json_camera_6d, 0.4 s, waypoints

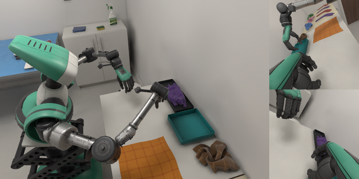R 127 77 958, 7 74 66, 19 -66 72, 32, tips 15 23 124, 21 70 125, 4 70 125, -13 71 122, -27 73 109. L -62 -2 1075, 10 80 59, -62 -42 67, 32, tips 14 -23 124, 21 -70 125, 4 -71 125, -13 -71 122, -27 -73 109. Base. Camera 802, -5 -78 -63
{"right": {"position": [0.127, 0.077, 0.958], "rotation": [-0.980, -0.071, 0.187, 0.186, -0.664, 0.724], "gripper": 0.032, "thumb": [0.015, 0.023, 0.124], "index": [0.021, 0.070, 0.125], "middle": [0.004, 0.070, 0.125], "ring": [-0.013, 0.071, 0.122], "little": [-0.027, 0.073, 0.109]}, "left": {"position": [-0.062, -0.002, 1.075], "rotation": [-0.779, 0.434, -0.454, -0.620, -0.417, 0.665], "gripper": 0.032, "thumb": [0.014, -0.023, 0.124], "index": [0.021, -0.070, 0.125], "middle": [0.004, -0.071, 0.125], "ring": [-0.013, -0.071, 0.122], "little": [-0.027, -0.073, 0.109]}, "base": [0.000, 0.000, 0.000]}

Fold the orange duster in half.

{"right": {"position": [0.092, 0.101, 0.970], "rotation": [-0.983, 0.152, -0.101, -0.173, -0.608, 0.775], "gripper": 0.032, "thumb": [0.015, 0.023, 0.124], "index": [0.021, 0.070, 0.125], "middle": [0.004, 0.070, 0.125], "ring": [-0.013, 0.071, 0.122], "little": [-0.027, 0.073, 0.109]}, "left": {"position": [-0.156, 0.084, 1.012], "rotation": [-0.952, 0.233, -0.198, -0.299, -0.582, 0.756], "gripper": 0.032, "thumb": [0.015, -0.023, 0.124], "index": [0.021, -0.070, 0.125], "middle": [0.004, -0.071, 0.125], "ring": [-0.013, -0.071, 0.122], "little": [-0.027, -0.073, 0.109]}, "base": [0.000, -0.002, 0.000]}
